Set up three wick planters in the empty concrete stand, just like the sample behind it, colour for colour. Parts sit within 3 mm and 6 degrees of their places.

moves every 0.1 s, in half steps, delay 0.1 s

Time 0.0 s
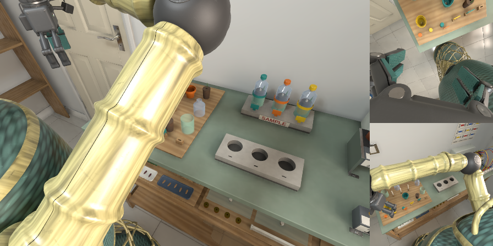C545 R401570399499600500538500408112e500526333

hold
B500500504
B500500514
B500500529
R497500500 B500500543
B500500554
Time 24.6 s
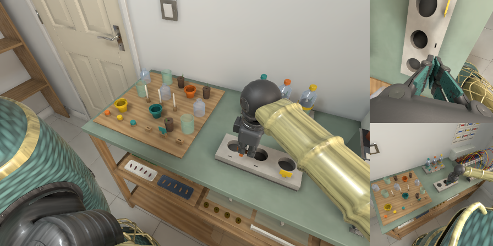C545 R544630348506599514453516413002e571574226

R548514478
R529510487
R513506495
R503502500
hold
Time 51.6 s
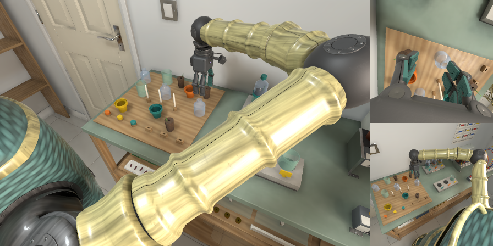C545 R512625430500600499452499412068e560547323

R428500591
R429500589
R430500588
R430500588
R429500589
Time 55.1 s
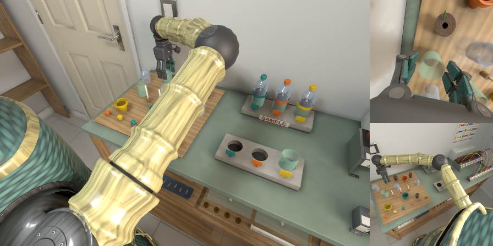C545 R468638486500600500452500412068e516560378

hold
hold
hold
hold
hold
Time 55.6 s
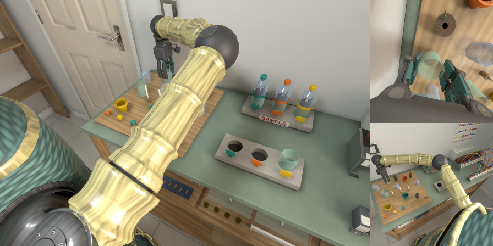C545 R469638486500600500452500412051e516560378

R501492496
R503480492
R508458489
R513440482
R521430471
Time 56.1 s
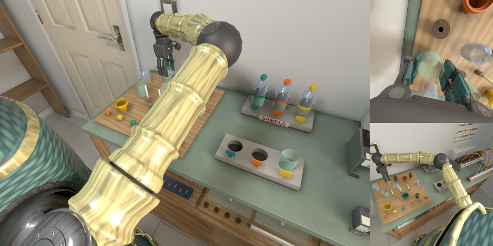C545 R470632484500600500452500412051e518557376

R529428459
R541446443
R551466428
R558482419
R562486414
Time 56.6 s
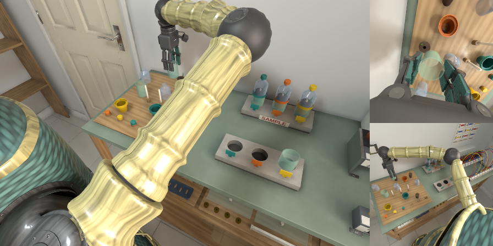C545 R478619472501600501452501412051e529547363

R563488412
R563488412
R563490412
R566490412
R564490411
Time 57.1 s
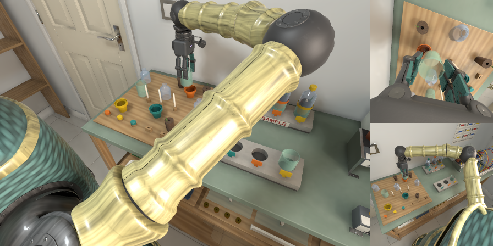C545 R496616446500600501452501412051e547543341

R564492411
R563494412497500500500
R563496412
R563502412
R563508412
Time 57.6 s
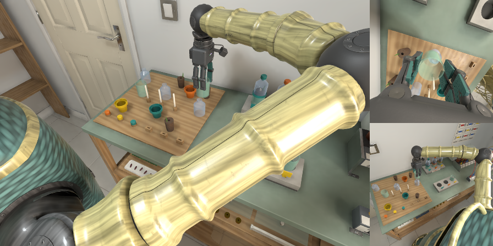C545 R513614422500600500453500412051e561542316

R563516412
R562520414e536528402
R562522414e532534405
R562524414
R562524414
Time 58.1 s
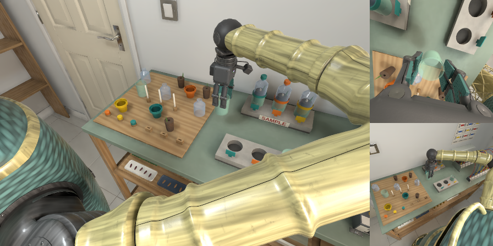C545 R530619399500600500452500412051e571548289

R559522414
R561522415
R561524415
R561524415
R557522418e502546405
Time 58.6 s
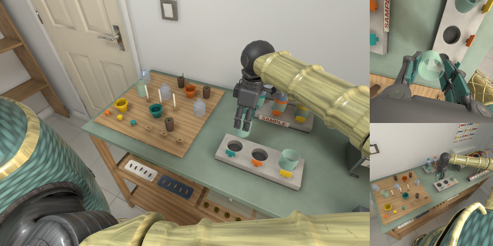C545 R546625376500600500453500412051e575557262

R548516429
R541514443
R528510461
R516506477
R507502490
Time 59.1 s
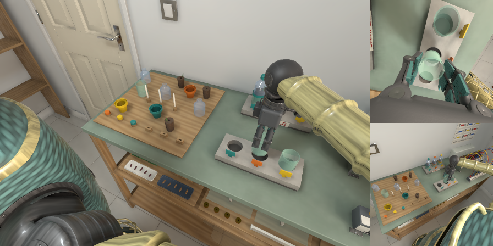C545 R557630360500600500453500412051e574566242

hold
hold
hold
hold
R497498500
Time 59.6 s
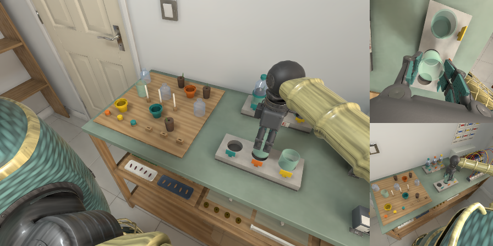C545 R558630359500600500452500412051e574567240

R496498502
hold
hold
hold
hold
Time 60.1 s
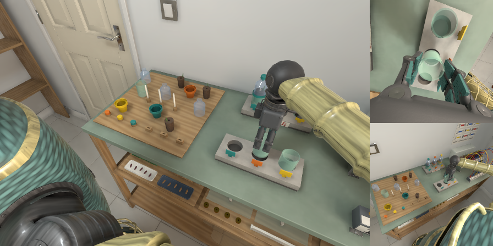C545 R558630359500600500452500412051e574567241

hold
hold
R498504499
R500512497
R500516497
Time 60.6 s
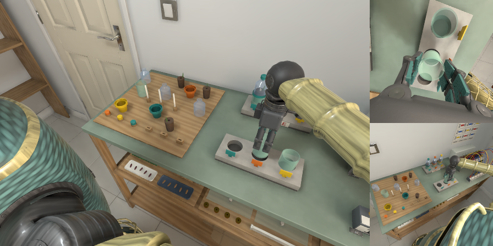C545 R558631359500600500452500412051e574567240

R498516499
R497514500501500498500
R499514502
R500518500
R498520499
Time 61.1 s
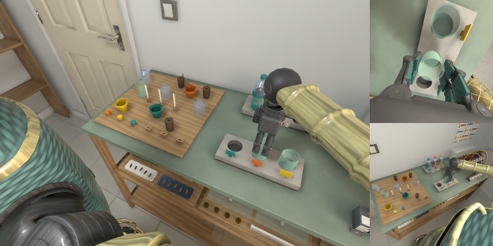C545 R558635359501600500452501412051e574568240

R497518500
R497512500
hold
R500500500
hold
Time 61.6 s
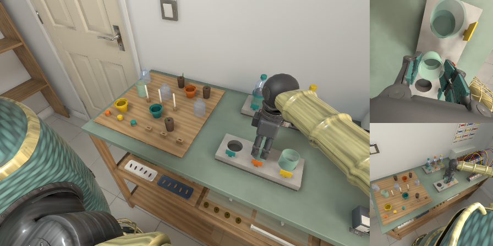C545 R558638359501600500452501412051e574569240

hold
R499500502500500500510
hold
hold
R498500499
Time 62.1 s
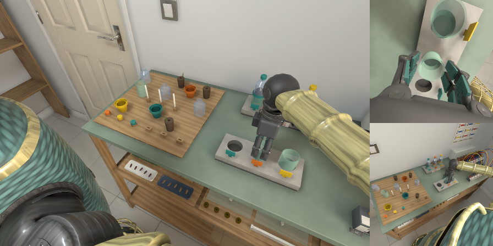C545 R558639359500600500452500412062e574569241

R498498499
R500488500
R499476502
R496456502
R491442506
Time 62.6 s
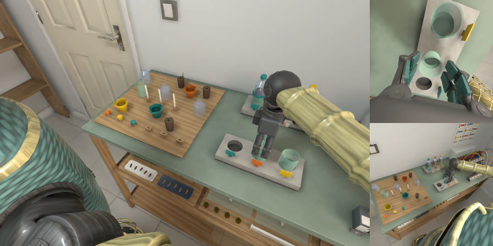C545 R558635359500600500452501412062e574569240

R477444518
R461458534e504474540
R441476551e506472563
R426490562
R417496571
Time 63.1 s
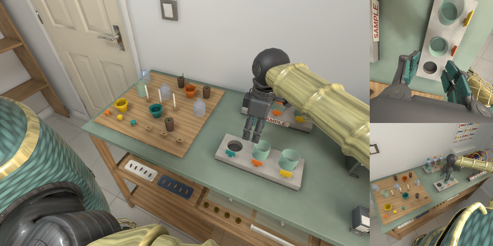C545 R550624366501600500452501412062e574562248

R417496571
R414498571
R413498573502500501503
R415496574e485472603
R415496574e483478603
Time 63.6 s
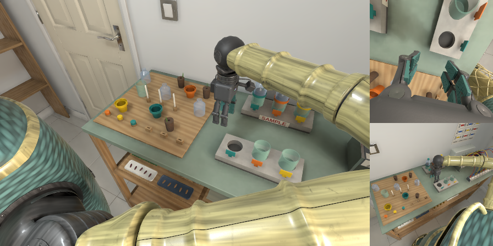C545 R525624387501600500452500412065e573551275

R414498571
R414498571
R414496571
R416496573502500501503
R416498573
